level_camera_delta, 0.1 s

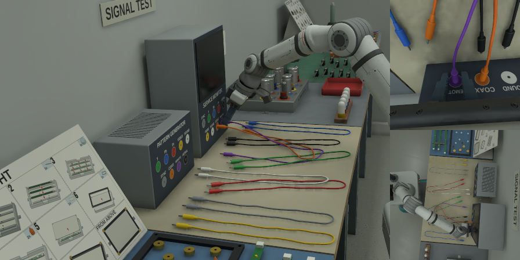R 72 572 1736, -48 86 17, -33 0 -94, 23. Camera 631, -2 33 94, 100 7 0

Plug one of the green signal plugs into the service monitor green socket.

R506490495500499500500
